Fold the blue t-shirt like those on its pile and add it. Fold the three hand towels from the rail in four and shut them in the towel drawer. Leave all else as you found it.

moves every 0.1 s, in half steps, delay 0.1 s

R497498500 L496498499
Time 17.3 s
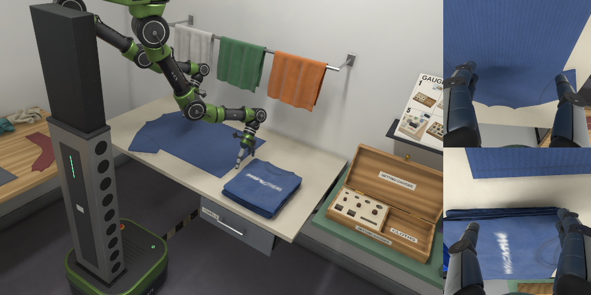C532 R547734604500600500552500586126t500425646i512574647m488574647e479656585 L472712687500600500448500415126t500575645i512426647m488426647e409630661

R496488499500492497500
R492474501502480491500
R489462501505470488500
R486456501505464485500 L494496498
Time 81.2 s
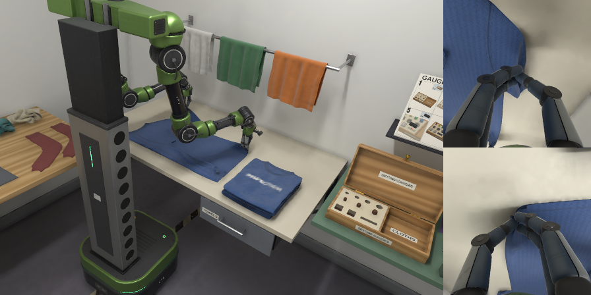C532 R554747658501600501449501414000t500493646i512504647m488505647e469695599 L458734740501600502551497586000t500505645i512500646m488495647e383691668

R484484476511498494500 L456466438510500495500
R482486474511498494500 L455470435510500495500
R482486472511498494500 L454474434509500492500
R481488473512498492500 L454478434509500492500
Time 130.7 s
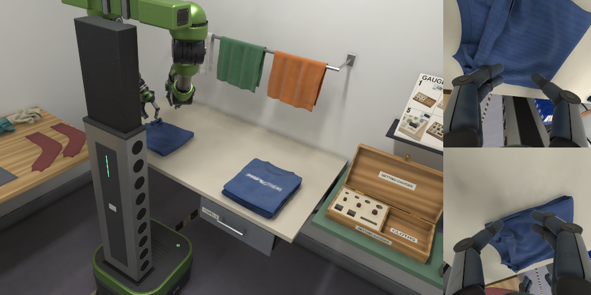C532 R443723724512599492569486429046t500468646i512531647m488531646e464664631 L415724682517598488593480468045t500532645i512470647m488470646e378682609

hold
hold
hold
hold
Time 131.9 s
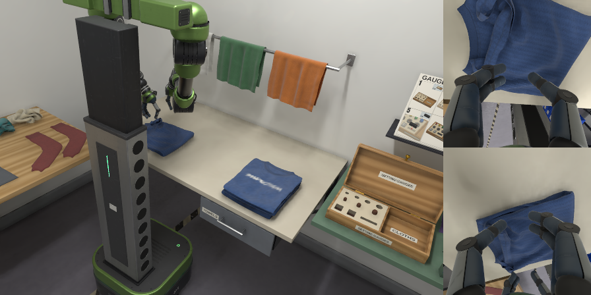C532 R443727714508600495571490430036t500473645i512527646m488527646e466670622 L415727688513599498589488457036t500527645i512474646m488473646e378683611

R501526395505494512500m500500501 L508520555533538510500i500499500
R502524396506494511500i500502500 L510520553533538510500t500503501
R501522398506496511500 L512516553533538510500
R501522401505496510500 L515514550532540512500
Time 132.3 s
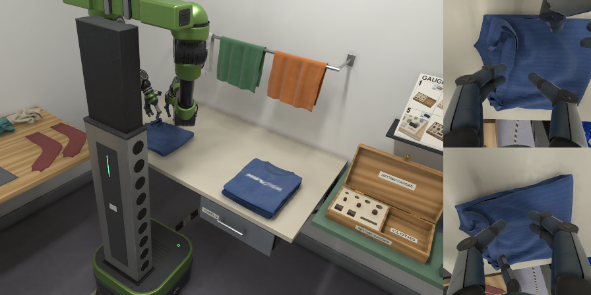C532 R443732699502600499574497433036t500473645i512526647m488527647e469679605 L416730697508599514579502438037t500527645i512474646m488474647e378684616

R501520403505496510500 L519512548531540510500
R503518408505496510500 L522510545531542510500
R503516413503498508500 L524510542528542511500
R502516418503498508500 L527508539528542511500
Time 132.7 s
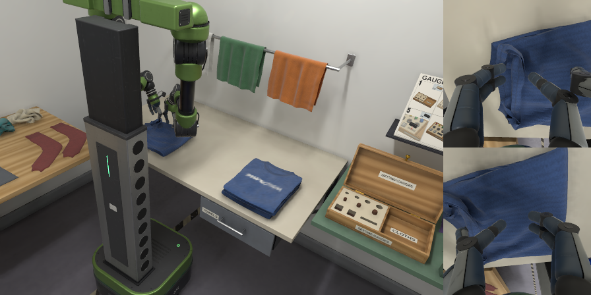C532 R443735684497600502575503434037t500473646i512526646m488527647e472683588 L419732706508596529563518424037t500528645i512474646m488473647e378684621

R503514420505498507500 L527506536525544511500
R503514420505498507500 L529506533525544511500
R503514423505498507500 L531504532525544511500
R503514426505498507500 L533504529525544511500
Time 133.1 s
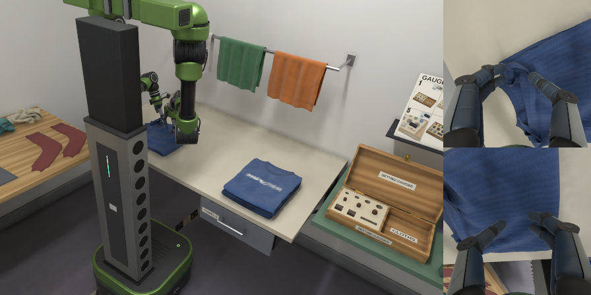C532 R443737671493600504576508435037t500473646i512526646m488527647e475685574 L424734712510591540542532415037t500528645i512474646m488473647e379684624

R502512433503498505500 L534504524522546511500
R501510438503498505500 L537504521522546511500
R501508440503498505500 L538504517519546511500
R503508442503500505500 L539504516519546511500
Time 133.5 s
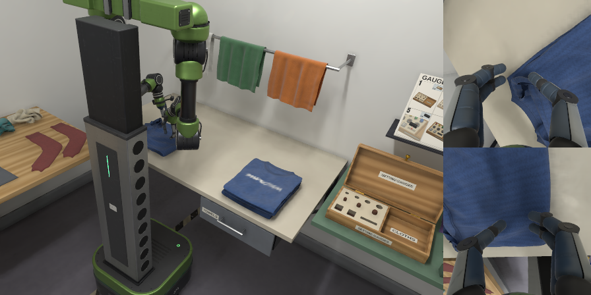C532 R443739661490599507576512436037t500473646i512526646m488527647e477684562 L429734717516586548518545412037t500528645i512474646m488473647e380685628

R503508444503500505500 L539504513518548513500
R502506446 L540502508518548513500
R502506452502500504500 L540504506515548513500
R501504456503500503500 L541504501514548515500
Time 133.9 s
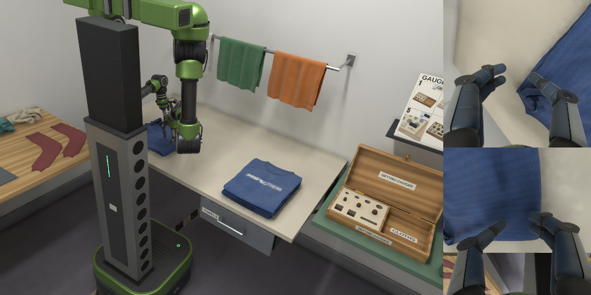C532 R444740653487599508576515437037t500473646i512526646m488527647e479682553 L436735719523583551492554416037t500528645i512474646m488473647e381685630

R501504462503500503500 L541504498514548515500
R500502466503500503500 L542506497514548515500
R501502469502500504500 L542506494513548516500
R501502469 L542506491511548515500
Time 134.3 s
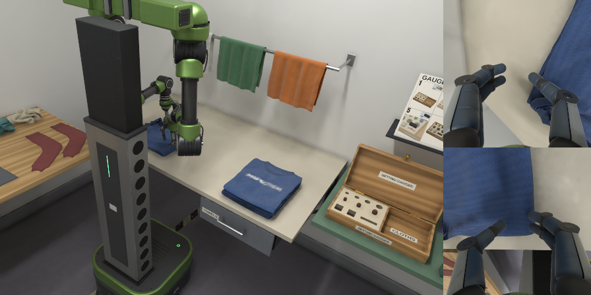C532 R444741647486599510576517437037t500473646i512526646m488527647e480681546 L443736719530581550466558426037t500528645i512474646m488473647e383684633

R501502469503500503500 L540508487510548516500
R499500470 L540508484510548516500
R499500473503500503500 L540508481508548518500
R500500476 L538508480508548518500
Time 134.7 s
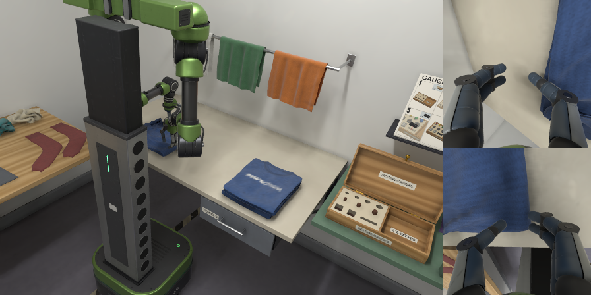C532 R444741642484598511575519437037t500473646i512526646m488527647e481679541 L450737717535581546443558441037t500528645i512474646m488473647e385684635

R500500482 L538508477507548519500
R499500486 L537510476506548518500
R499500489 L535510475504548520500
R501500490 L533510473503548521500
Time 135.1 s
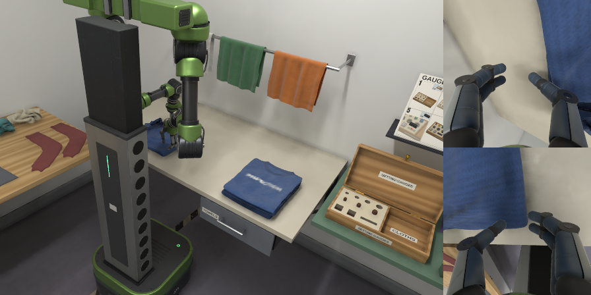C532 R444742640484598511575520437037t500473646i512526646m488527647e481678538 L456739714538584539425553461037t500528645i512474646m488473647e387684637

L532510472504546522500
R500498494 L532508469504546522500
R498498493502500501500 L530510468502546523500
R498498493 L527510465500546524500
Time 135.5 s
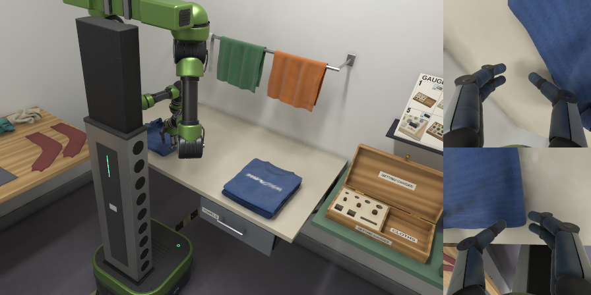C532 R444742639483598511575520437037t500473646i512526646m488527647e481678537 L461741709537587531411543483037t500528645i512474646m488473647e390684638

L524508466500546524500
R498500496 L524508466502546525500
L522508466501544527500
L520508464499544528500
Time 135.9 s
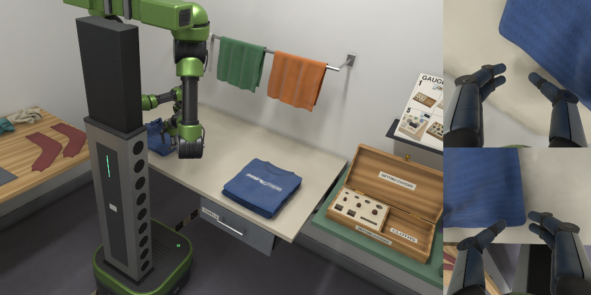C532 R444741638483598512575521437037t500473646i512526646m488527647e482677536 L465743704532592523405531507037t500528645i512474646m488473647e394683639

L519504463499544528500
L517504462499542528500
L514502462498542530500
L514500462498542530500
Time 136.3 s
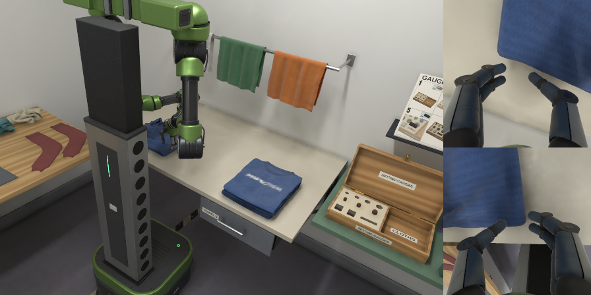C532 R444742638483598512575521437037t500473646i512526646m488527647e482677536 L468744698521596516406516530037t500528645i512474646m488473647e398682640

L514498462498542530500
L511498462498540533500
L511496462498540533500
L510494464497538534500
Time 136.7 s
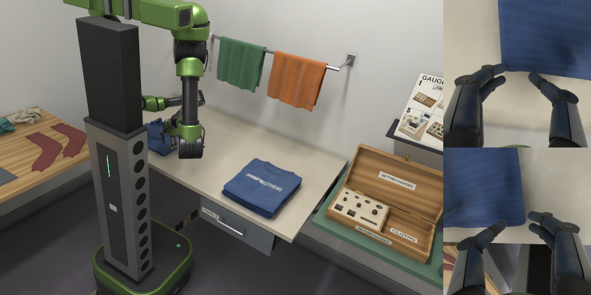C532 R444742638483598512575521437037t500473646i512526646m488527647e482677536 L470744692507599512413501550037t500528645i512474646m488473647e402681640

L509492462498538536500
L509488462498536536500
L506488468498532530500
L505488476498524524500
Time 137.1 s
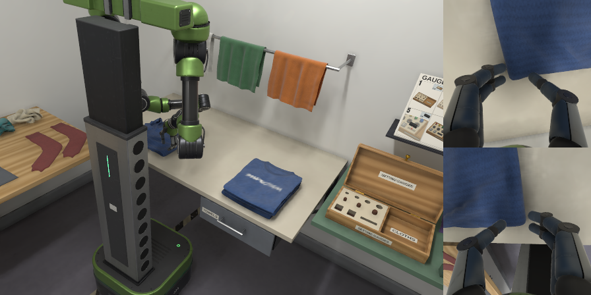C532 R444742638483598512575521437037t500473646i512526646m488527647e482677536 L471743686491599511427486567037t500528645i512474646m488473647e408680640

L502494483500516516500
hold
hold
L498498499
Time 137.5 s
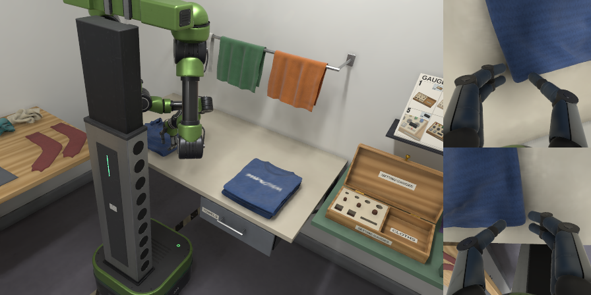C532 R444742638483598512575521437037t500473646i512526646m488527647e482677536 L472742684483598512435480573037t500528645i512474646m488473647e411679639

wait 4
L496498499
R496500499
hold
hold
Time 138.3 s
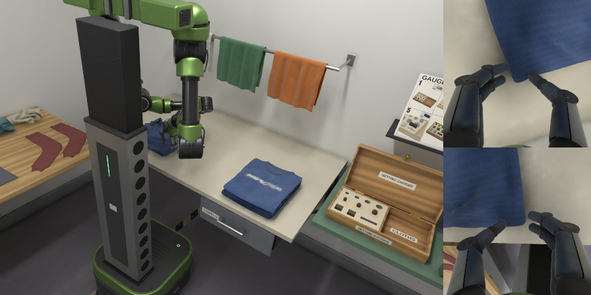C532 R444742638483598512575521437037t500473646i512526646m488527647e482677536 L471742684483598512435480573037t500528645i512474646m488473647e411679639

hold
R498510499 L498510499
R497520500 L498520499
R496530499 L498530499
R496532499 L498532499
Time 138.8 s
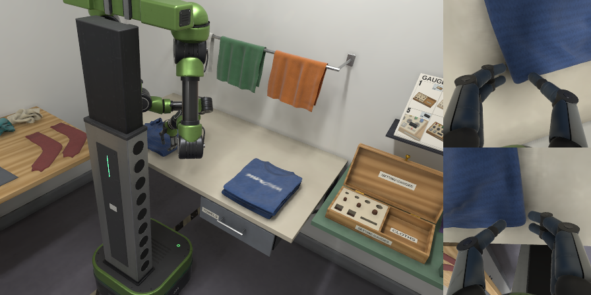C532 R444743638483598512575521437037t500473646i512526646m488527647e482677537 L471743684483598512435480573037t500528645i512474646m488473647e411679639

R496534499 L497534500
R497534500 L498532499
R497528500 L498528499
R496522499 L497522497
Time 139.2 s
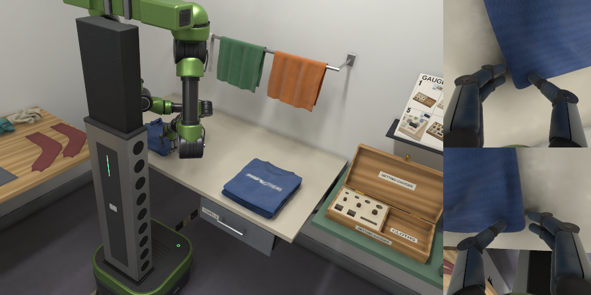C532 R443748638483598512575521437037t500473646i512526646m488527647e482678538 L472748684483598512435480573037t500528645i512474646m488473647e412679639

R498516499 L498516499
R498514499 L498514499
R498512499 L498512499
R498512499 L497512500
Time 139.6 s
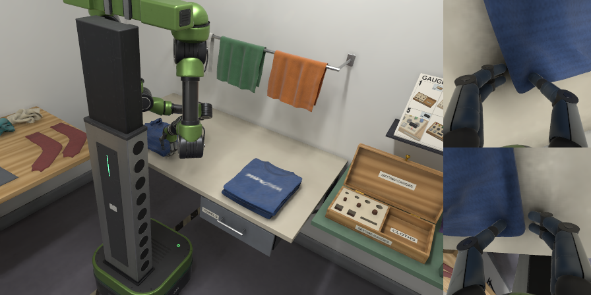C532 R443752638483598512575521437037t500473646i512526646m488527647e482678539 L471752684483598512435480573037t500528645i512474646m488473647e413678640

R498512499 L497512500
R498512499 L497510500
L498508499
hold
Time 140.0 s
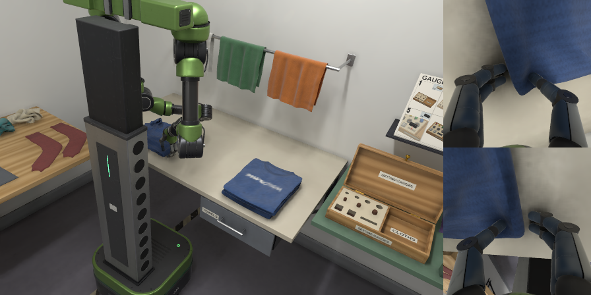C532 R443754638483598512575521437037t500473646i512526646m488527647e482678539 L471754684483598512435480573037t500528645i512474646m488474647e413678640

R497504500t500499500 Lm500499500
hold
hold
R494504500500500503500t500502500i500499501m500497500 L493504502502496501500t500498500i500502500m500500501
R492504503503500505500t500505500i500496501m500495500 L490504505505492504500t500495500i500504500m500503501
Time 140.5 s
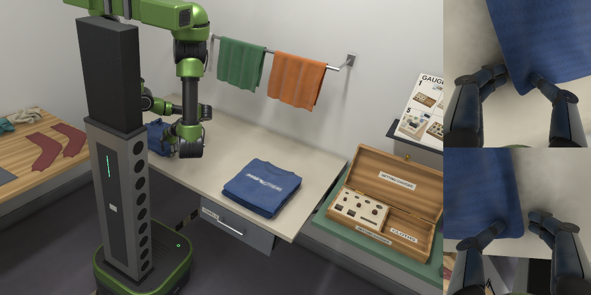C532 R443754638483598512575521437037t500472646i512526646m488526647e482678539 L472754684483598512435480573036t500528645i512474646m488475646e413678640

R490504505505500507500 L489504506505492507500
R490504505505500507500t500505500i500496500m500495500 L488504505506496508500t500495500i500504500m500503501
R490504505505500507500t500505500i500496500m500495500 L488504505505498510500t500495500i500504500m500503501
R490504505505500507500t500505500i500496500m500495500 L488504505505500510500i500504500m500503501
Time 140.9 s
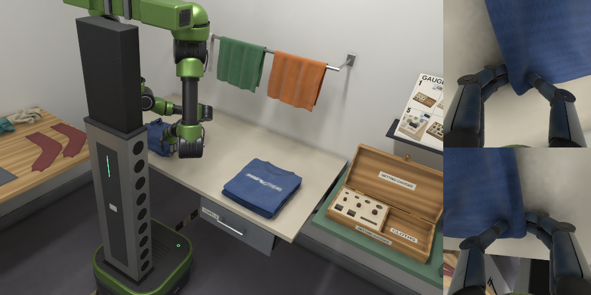C532 R442754639480597514574524438026t500478645i512521646m488521646e481678539 L471754685480597514433476570027t500523645i512478646m488479646e415678640

R490504505505500510500t500505500i500496501m500495500 L488504505503500508500t500496500i500504500m500503501
R492504503505500510500t500505500i500497501m500495500 L489504504503500508500t500495500i500504500m500503501
R492504503505500510500t500505500i500496501m500495500 L489504504505500507500i500504500m500503500
R493504502505500507500t500506500i500496501m500495500 L490504502505500507500t500496500i500504500m500503500
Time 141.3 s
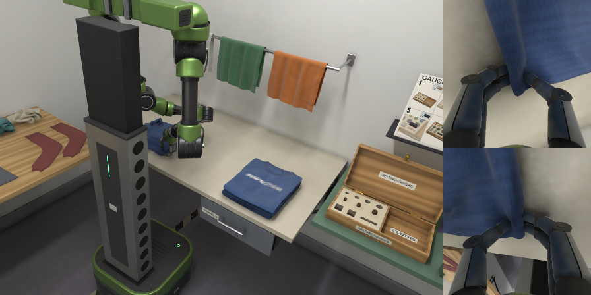C532 R441754640476596516573529439017t500482646i512516646m488516647e481678539 L470754685476596516434472570017t500518645i512482646m488485646e416677641

Rt500506500i500496501m500495500 L493504502505500507500t500495500i500504500m500503501
Rt500507499i500495500m500494500 Lt500495500i500504500m500503501
Rt500507499i500495500m500494500 Lt500495500i500504500m500503501
Rt500503499i500494500m500493500 Lt500499499i500505500m500504500
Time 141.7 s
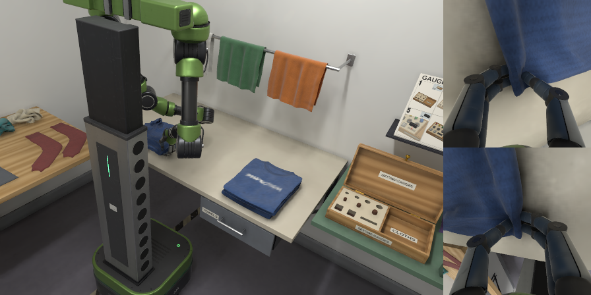C532 R441754640473595518573532439009t500486646i512512647m488512647e480678539 L469754686474595518435468569012t500515646i512485647m488488646e418676641

Ri500494500m500493499 Li500505500m500505500
Ri500493499m500492499 Lt500499499i500506500m500505500
Ri500493499m500492499 Lt500499500i500506500m500505500
Ri500493499m500492499 Li500507500m500505500
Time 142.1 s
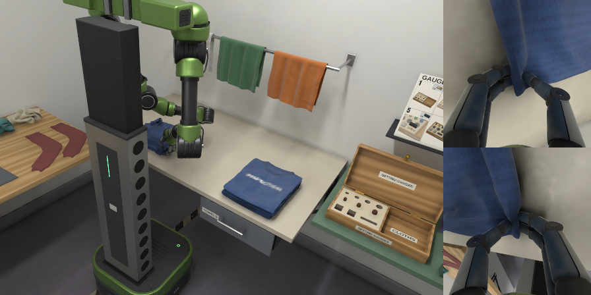C532 R441754640473595518572532439007t500485647i512508648m488508648e480678539 L469754686473595519435468569011t500517646i512488647m488491647e418676641

Ri500493499 Li500507499m500506499
Rt500508497i500495497m500493497 Lt500498499i500508499m500506500
Rt500516494i500489495m500488494 Li500509499m500507500
Rt500523490i500484492m500483491
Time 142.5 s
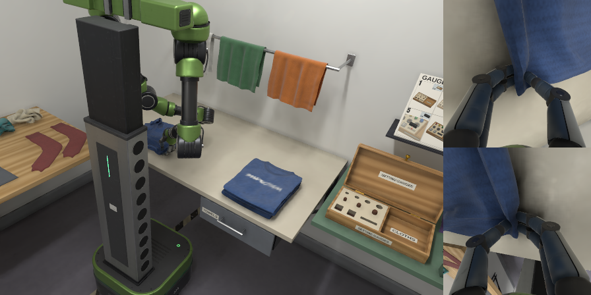C532 R441754640473595518572532439005t500484647i512506648m488506648e480678539 L469754686473595519435468569009t500519647i512492648m488494648e418676641

Rt500524489i500483492m500482491 Lt500488496i500508496m500506497
Lt500480493i500513493m500512494
Lt500475489i500517490m500516491
Li500516492
Li500515492
L496500499497500497500m500515492
R498498499497498495500 L497498500495498493500
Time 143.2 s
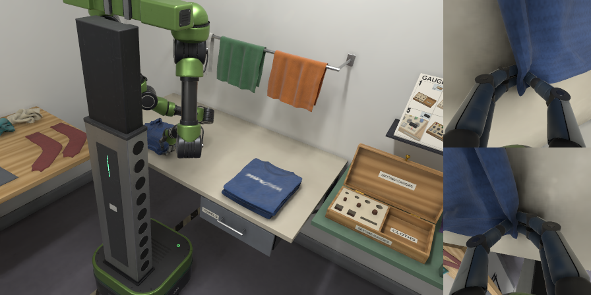C532 R441754640473595518572532439004t500485646i512506647m488505648e480678539 L469754686473594519435468569004t500518646i512497647m488496647e418676641

R501492498494498492500 L499492502490498487500
R507484501489494485500 L500486506487496478500
R513480500487492481500 L499478510484492473500
R518476500486486477500 L498476511482488469500
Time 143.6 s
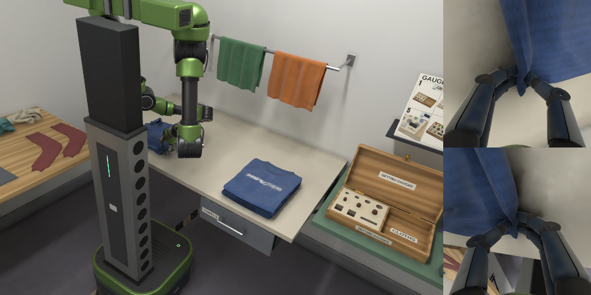C532 R441753640476596515574528439004t500485646i512506647m488505648e481678540 L469753686478596514433474569004t500517646i512497647m488496647e415678641

R524474497487484475500i500483491 L494474513482482469500
R530474496488480477500 L491474513484480470500
R531476495488476477500 L487474515485476471500
R534478495490474478500 L483476514488474474500
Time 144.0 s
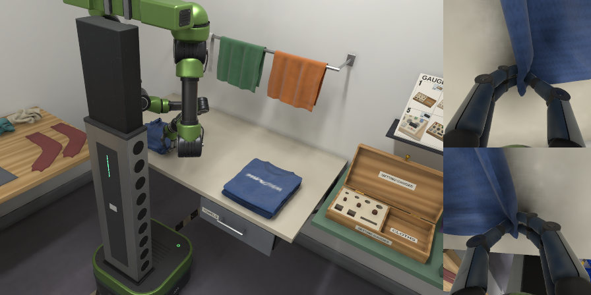C532 R445750640487599507582515444003t500485646i512506648m488505648e480680542 L469750688494600504424493565004t500517646i512496647m488496647e408680641

R532478496491472479500 L483478514488472474500
R535478496493472478500 L483478514491472474500
R534476497493472478500 L484476513491472474500
R534474500492474475500 L485476511491474471500
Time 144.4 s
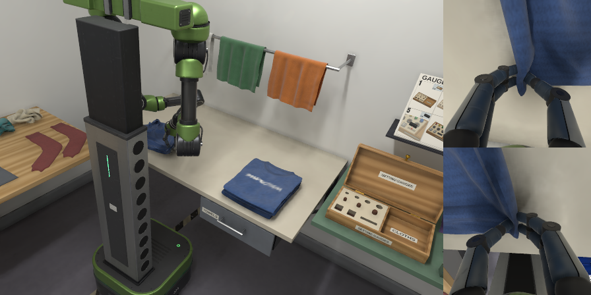C532 R451746639498600501590502456003t500486646i512506647m488506648e479681546 L467746690508600497416509553004t500517645i512496647m488496647e402681641

R533474502492476475500 L488474511492474469500
R533472502492476472500 L488474511493476468500
R531470503495476472500 L491472511493476468500
R534470503495476472500 L489470509495476469500
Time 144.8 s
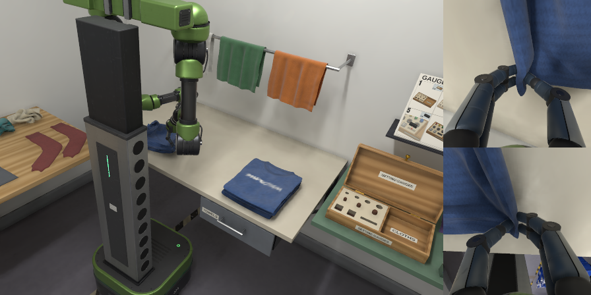C532 R456742639511599498594489469003t500486646i512506647m488506648e478682549 L466742692525597495412525540004t500517645i512496647m488496647e396683640

R534470503495476472500 L489470509496476468500
R537470506498474472500 L489470506498474469500
R536470507498474472500 L489468506499474467500
R536468507499474470500 L489468506501474469500
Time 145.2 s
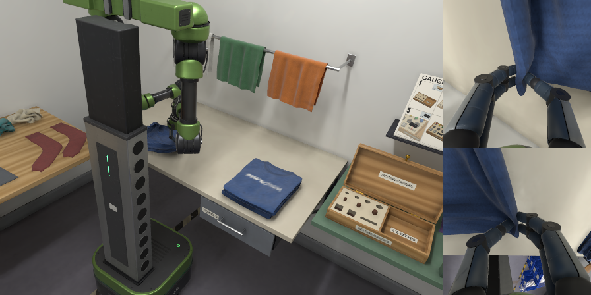C532 R462738640526596498595474483003t500486646i512506647m488506648e478682553 L465738694542591497413541528004t500516645i512496647m488496647e389684637

R538466509501474472500 L489468506501474469500
R539466510502474470500 L489466506502474470500
R541466511502474470500 L490464505502474470500
R541464514504472471500 L490464505505472470500t500479491
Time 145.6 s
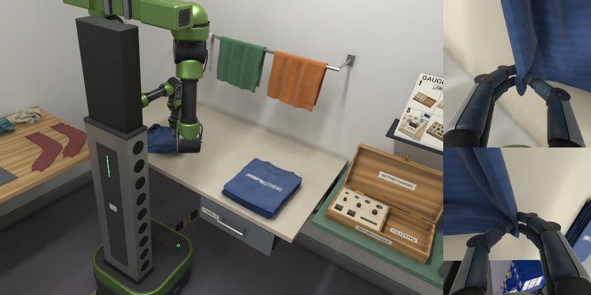C532 R469733642541591503591459496003t500486646i512506647m488506648e479683555 L463733695556582504418555516003t500516645i512496647m488495647e383684632

R541462514504472471500 L492464503505472470500
R542462515506472471500 L492462503506472471500
R541462517506472471500 L492462503507472474500
R542460518508472472500 L493460502507472474500
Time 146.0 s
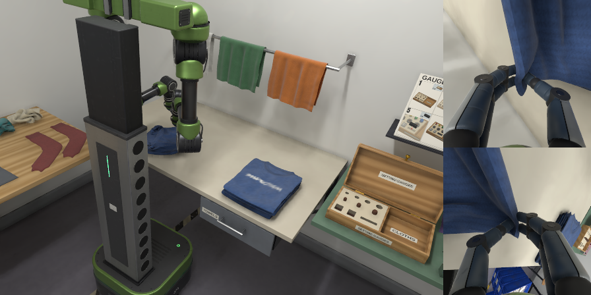C532 R476727644553584512584446508002t500487646i512506647m488506648e479683555 L462727697567572516426567505003t500516645i512496647m488495647e377684626

R541460520508472472500 L493460502508470475500
R543458521509472474500 L493458502508472475500
R541458522511472472500 L495456503510472477500
R542456525511472475500 L496456502510472479500
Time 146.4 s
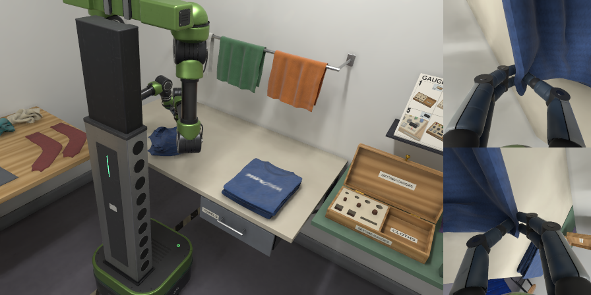C532 R483720648562575525573434518002t500487646i512506647m488506648e479683554 L462721698573562529436577497003t500516645i512496647m488495647e372684621

R540456527512472476500 L496456502510472482500
R540456527513472479500 L496456502509472484500
R537456527513472479500 L497456503509474484500
R536456529513474479500 L497456503509474487500
